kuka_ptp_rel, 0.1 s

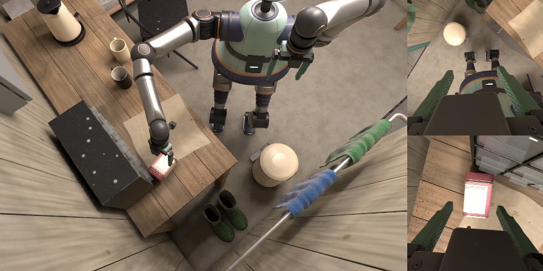R joints 109 45 -117 73 -84 73 -124, 572 -356 168, 20 -10 -98, -50 -86 -1, 80. L joints 159 9 -122 70 -23 105 -130, 343 57 501, 0 0 -100, 0 -100 0, 80. Torso joints 341. Camera 813 -138 1224, -32 -5 -95, -10 99 -2

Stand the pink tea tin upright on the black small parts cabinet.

R: PTP_REL {A1 -2.63, A2 -2.18, A3 0.84, A4 -5.81, A5 2.76, A6 1.45, A7 -3.82}
